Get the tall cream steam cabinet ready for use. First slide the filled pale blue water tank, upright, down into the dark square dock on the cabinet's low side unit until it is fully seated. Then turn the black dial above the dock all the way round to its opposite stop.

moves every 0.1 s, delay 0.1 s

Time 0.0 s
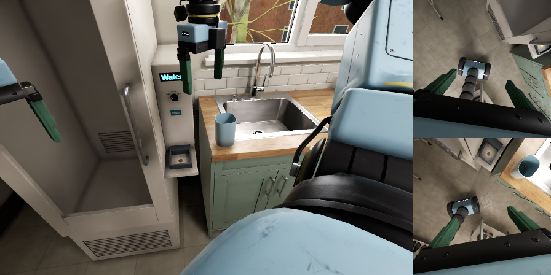C537 R502545364500600499562501579110e572497341 L431548303500600499561500579110e406511235

hold
R502505504501502501500
R505512511503505502500
R509520519505508503500
R511526525507511504500
R513530529508513504500
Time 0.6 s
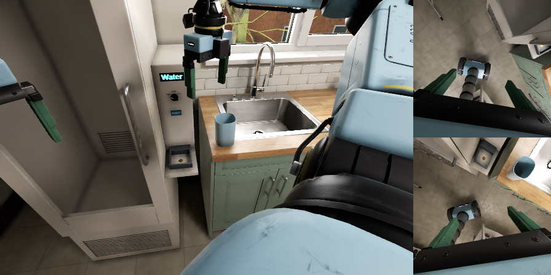C537 R505551370497600505568499573110e575502342 L431548303500600499561500579110e407511235

R515532531509514505500
R515533532510514505500e518538503
R514533532510514505500e516529499
R515533532510514505500e513511494
R515532531510514505500e510498492
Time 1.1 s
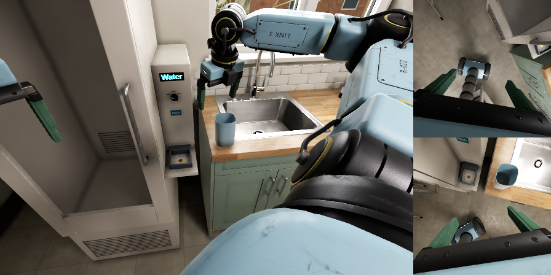C537 R512569387491597523585495552110e584519343 L431548303500600499561500579110e406511235

R516532531510515505500e506494494
R516532532509515505500
R516531532509514505500
R515530530509513505500
R514527526508512505500
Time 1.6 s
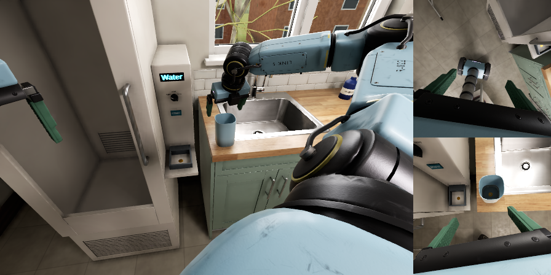C537 R521587403492591541596496527110e587520341 L431549303500600499561500579110e406511235

R512523523507511504500
R510519519506509503500
R508515515505506502500
R505509510503504501500
R503503504
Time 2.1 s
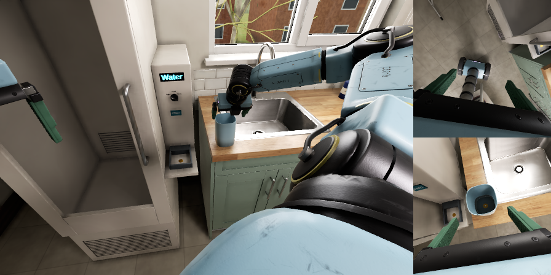C537 R526598413494585552599500511110e586524343 L431549303500600499561500579110e406511235

hold
R500500500
hold
hold
R500507504
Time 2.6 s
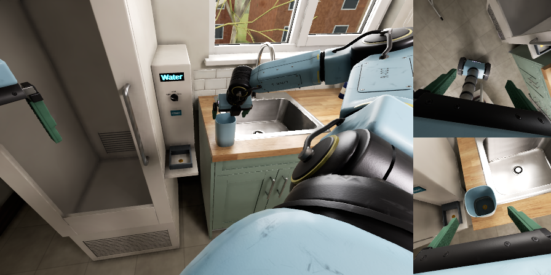C537 R527598414495585553599500510110e586525343 L431549303500600499561500579110e406511235

R499517511501498501500
R499527518
R498533522501498500500
R497533522501498500500
R497529519
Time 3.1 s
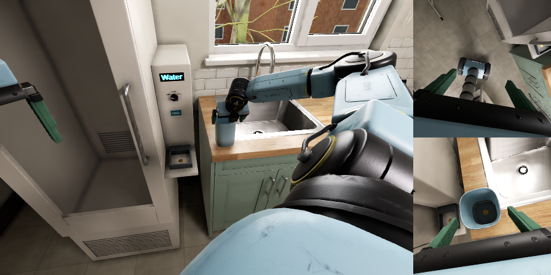C537 R526611422493584553599500513110e583535346 L431549303500600499561500579110e406511235

R498523515
R498518512
R499511508
hold
R500500501
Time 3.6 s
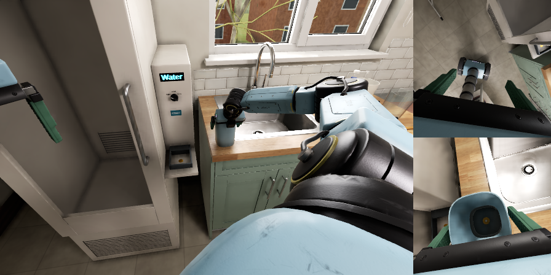C537 R525621428492584554599500514110e579549348 L431549303500600499561500579110e406511235

hold
R500500500500500500460
R500500500500500500460
R500500500500500500460
R501501500500500500460
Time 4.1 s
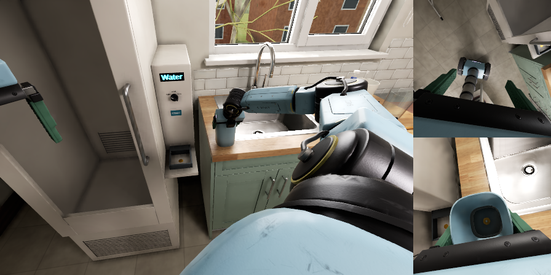C537 R525620428492584554599500514090e579549348 L431549303500600499561500579110e406511235

R501501500500500500490
R500495500500500500490
R500487500500500500490
R492480500
R481481497
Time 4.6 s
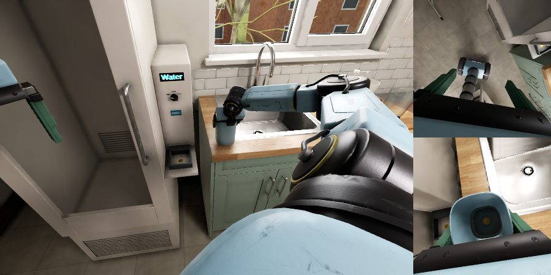C537 R525617428492584554599500514090e579547348 L431549303500600499561500579110e406511235

R468487495500501500500
R459494496
R452499495501501500500
R449499494
R448499494
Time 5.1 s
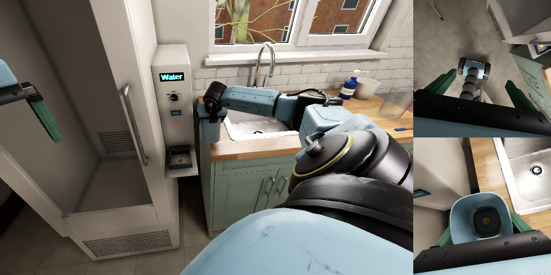C537 R505613426493584554599500513090e570558351 L431549303500600499561500579110e406511235

R448500494500501501500
R451508493
R454517493
R463527494500500500500
R473532496
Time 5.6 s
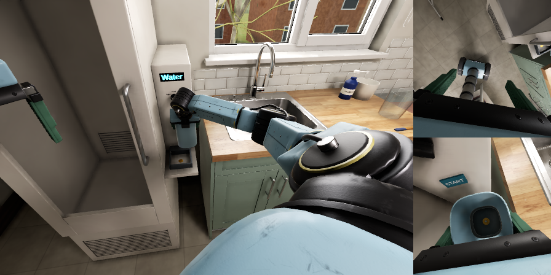C537 R478618423493584554599500512090e547570353 L431549303500600499561500579110e406511235

R484533498
R493531499
R499526499
R500521499
R500513499
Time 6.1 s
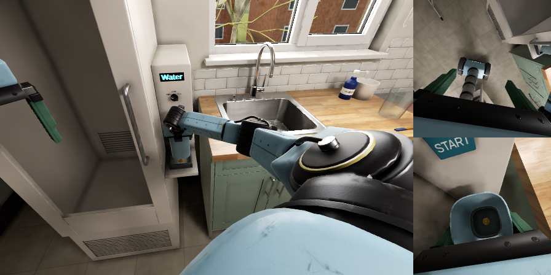C537 R472635423493584554599500512090e536576350 L431549303500600499561500579110e406511235

R500505499
hold
hold
hold
R500500501
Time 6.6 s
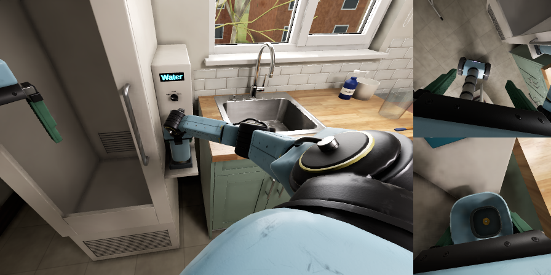C537 R472637423493584554599500512090e535578350 L431549303500600499561500579110e406511235

R498502502
R497503503501500501500
R497502503
R499503502
R499503501
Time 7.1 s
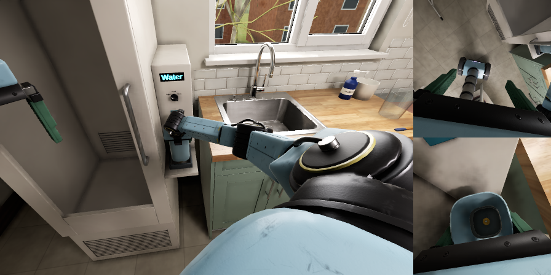C537 R471639424493583555599501512090e534578349 L431549303500600499561500579110e406511235

R500504500
R500504499
R500505499
R500505499
R500504500
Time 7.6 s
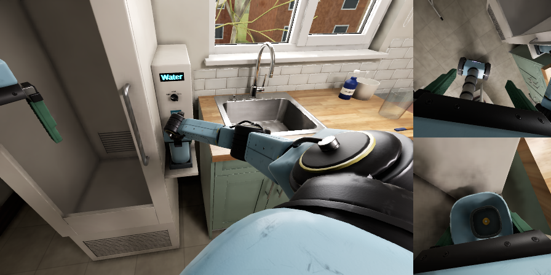C537 R471642424493583555599501512090e532579349 L431549303500600499561500579110e406511235

R500504500
R500504500
R500505499
R500505499
R500504500
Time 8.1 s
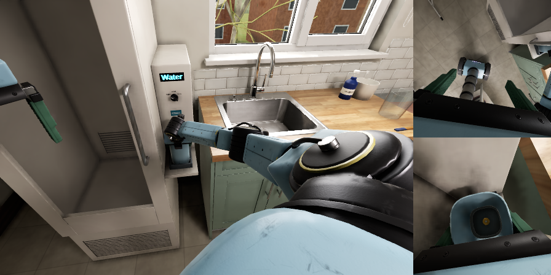C537 R471645424493583555599501512090e531580348 L431549303500600499561500579110e406511235

R500504500
R500504499
R500504499
R500504500
R500505500
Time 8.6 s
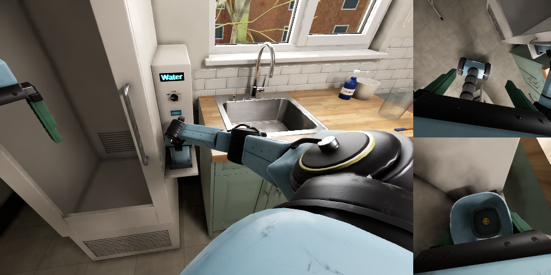C537 R471648424493583555599501512090e530581347 L431549303500600499561500579110e406511235

R500506499
R500499500500500500500
hold
hold
hold
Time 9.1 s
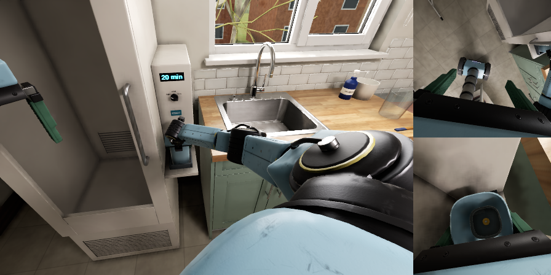C537 R471648424492583555599501512089e530581347 L431549303500600499561500579110e406511235

hold
hold
R500500500500500500510
R500500499
hold
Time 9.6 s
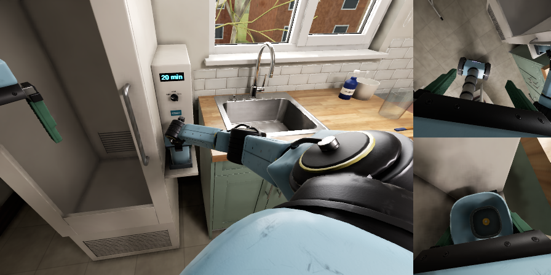C537 R471648424492583555599501512096e529581348 L431549303500600499561500579110e406511235

hold
hold
R501493495
R502481487
R505469481500500501500
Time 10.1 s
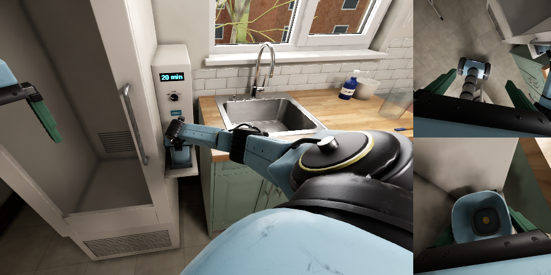C537 R471646423492583555599501512099e531580348 L431549303500600499561500579110e407511235

R508462477499499504500
R514464484498496513500
R522471496496493524500
R527476504495491531500
R526476505495490532500
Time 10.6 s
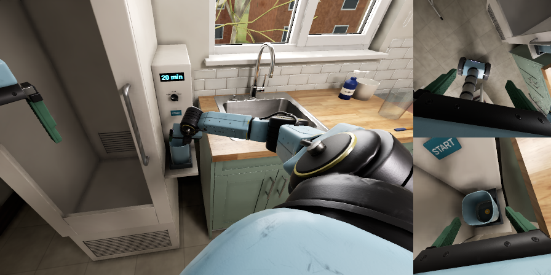C537 R479629416468580551595526518099e556573350 L431549303501600499561500579110e406512235

R520479504496491527500
R516483504497494521500
R513487504498496515500e516489496
R508493503499498508500e509497496
Re502500499
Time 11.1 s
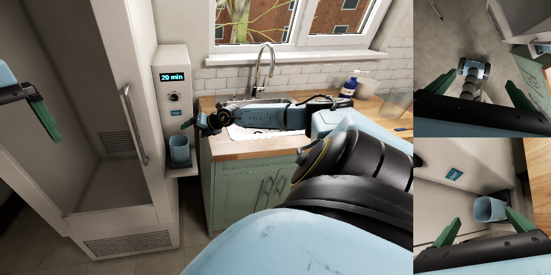C537 R488620417434563541574562526099e576559348 L431549303500600499561500579110e406511235

hold
hold
R499499500500500501500
R495497500500501504500
R487493499498503509500
